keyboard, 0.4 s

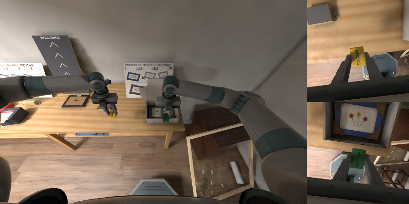R 78 572 384, 0 100 0, 100 0 1, 39. L -270 569 409, -1 100 0, 100 1 1, 39. Base. Head 0 48. Camera 713, 0 75 67, 100 0 0

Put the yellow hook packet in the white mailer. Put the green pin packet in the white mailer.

R> x4 L> x4 B -8 -19 0.0
